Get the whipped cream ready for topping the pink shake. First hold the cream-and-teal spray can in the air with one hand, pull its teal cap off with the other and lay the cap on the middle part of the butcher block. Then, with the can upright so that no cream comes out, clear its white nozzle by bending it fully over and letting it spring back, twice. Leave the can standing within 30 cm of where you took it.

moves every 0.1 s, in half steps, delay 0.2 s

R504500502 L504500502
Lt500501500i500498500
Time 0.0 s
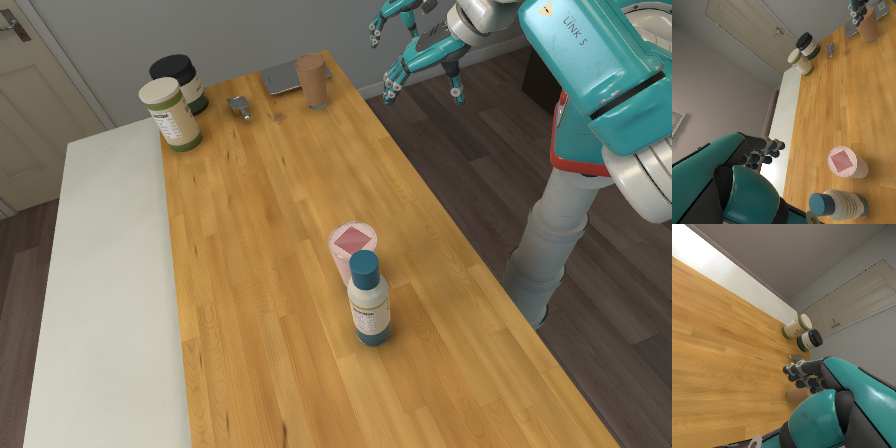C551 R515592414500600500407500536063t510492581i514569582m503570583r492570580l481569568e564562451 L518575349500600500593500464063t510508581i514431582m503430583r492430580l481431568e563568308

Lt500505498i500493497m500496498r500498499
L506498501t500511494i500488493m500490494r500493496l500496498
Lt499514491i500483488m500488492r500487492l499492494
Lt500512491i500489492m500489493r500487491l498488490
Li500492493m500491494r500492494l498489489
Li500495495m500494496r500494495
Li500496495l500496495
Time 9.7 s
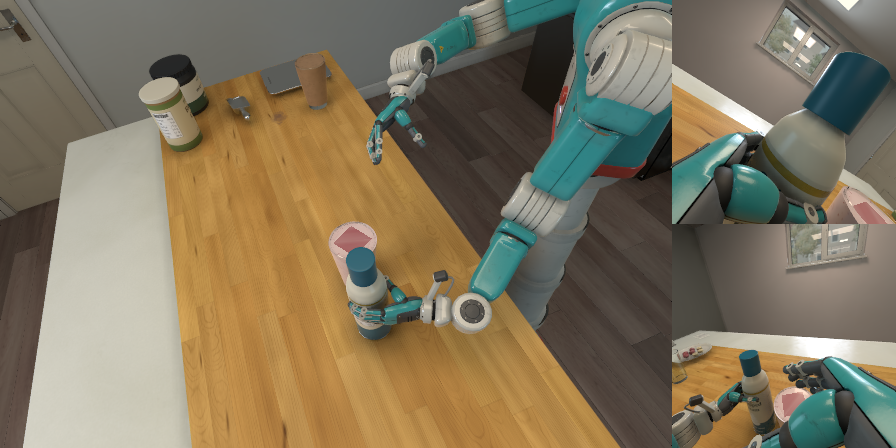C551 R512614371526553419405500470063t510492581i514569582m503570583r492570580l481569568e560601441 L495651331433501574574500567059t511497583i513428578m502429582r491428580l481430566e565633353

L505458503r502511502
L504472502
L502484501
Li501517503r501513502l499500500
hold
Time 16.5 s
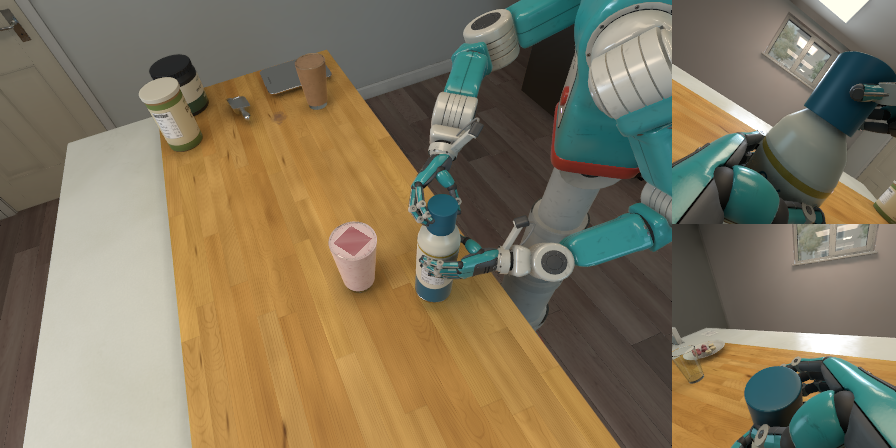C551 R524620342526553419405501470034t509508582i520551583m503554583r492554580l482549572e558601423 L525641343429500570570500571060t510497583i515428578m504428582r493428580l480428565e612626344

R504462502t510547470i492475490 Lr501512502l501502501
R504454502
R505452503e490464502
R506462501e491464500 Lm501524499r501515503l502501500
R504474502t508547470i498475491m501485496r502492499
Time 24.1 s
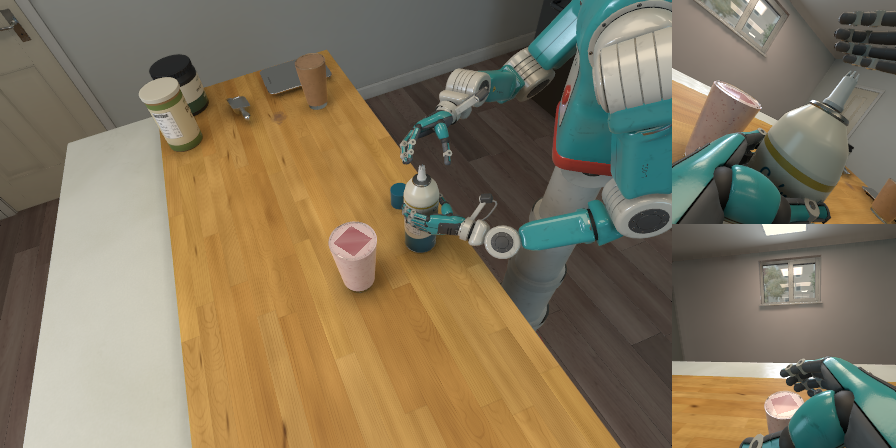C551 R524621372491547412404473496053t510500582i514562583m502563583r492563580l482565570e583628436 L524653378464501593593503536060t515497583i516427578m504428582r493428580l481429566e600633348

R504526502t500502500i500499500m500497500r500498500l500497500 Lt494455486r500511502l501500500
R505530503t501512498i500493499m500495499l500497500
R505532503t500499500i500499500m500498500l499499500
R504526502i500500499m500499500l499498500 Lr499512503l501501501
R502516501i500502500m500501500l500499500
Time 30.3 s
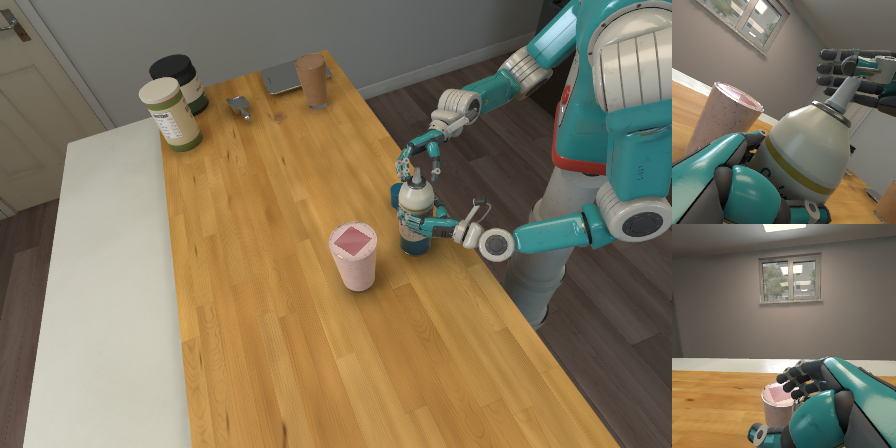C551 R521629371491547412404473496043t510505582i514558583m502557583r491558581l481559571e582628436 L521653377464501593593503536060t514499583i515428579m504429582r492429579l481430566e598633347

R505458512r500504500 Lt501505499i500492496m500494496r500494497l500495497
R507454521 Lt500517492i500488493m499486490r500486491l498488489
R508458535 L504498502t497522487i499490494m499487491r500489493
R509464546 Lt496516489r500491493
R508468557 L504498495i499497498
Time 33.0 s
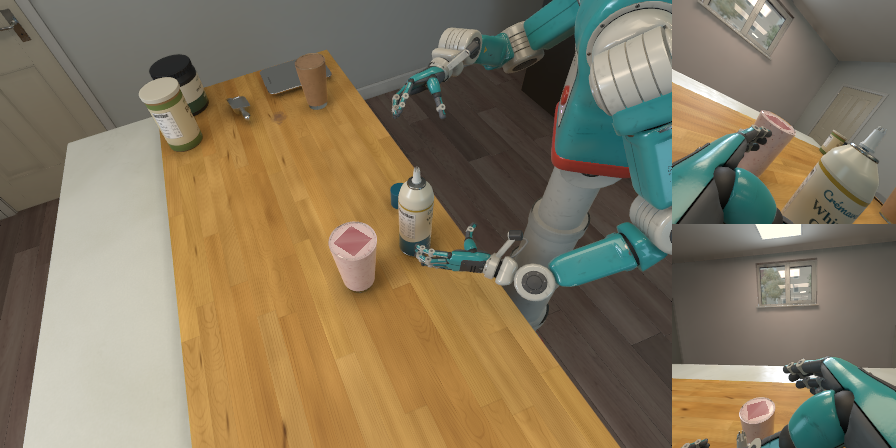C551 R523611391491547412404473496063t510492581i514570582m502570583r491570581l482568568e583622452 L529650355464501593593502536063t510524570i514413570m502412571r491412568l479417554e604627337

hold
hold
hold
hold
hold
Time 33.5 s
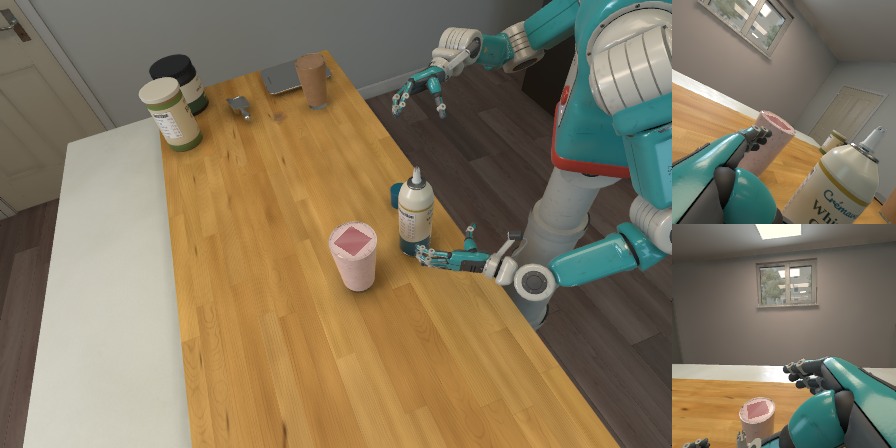C551 R523611391491547412404473496063t510492581i514570582m502570583r491570581l482568568e583622452 L529650355464501593593502536063t510524570i514413570m502412571r491412568l479417554e604627337

hold
hold
hold
hold
hold
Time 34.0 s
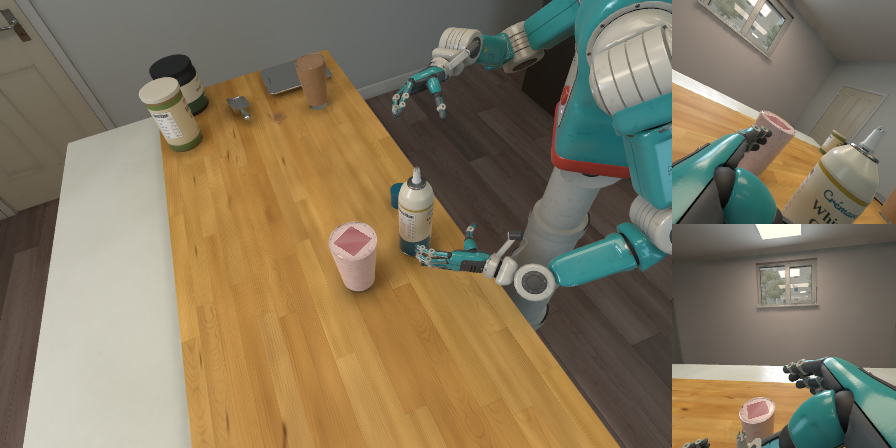C551 R523611391491547412404473496063t510492581i514570582m502570583r491570581l482568568e583622452 L529650355464501593593502536063t510524570i514413570m502412571r491412568l479417554e604627337

done
